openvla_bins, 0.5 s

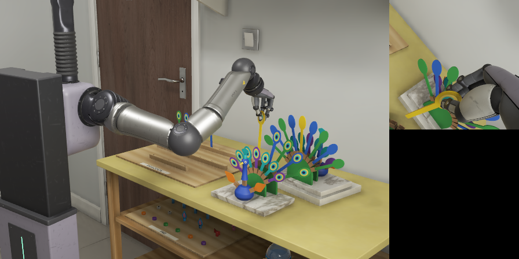R 212 -39 1628, 6 94 34, 71 -28 65, 0, tips 14 35 103, 20 44 105, 5 44 104, -9 36 47. Base. Camera 660, -1 -96 -27

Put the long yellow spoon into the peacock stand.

131 137 118 129 127 128 2 128 128 128 128 128 128 128 128 128 128 128 128 128 128 128
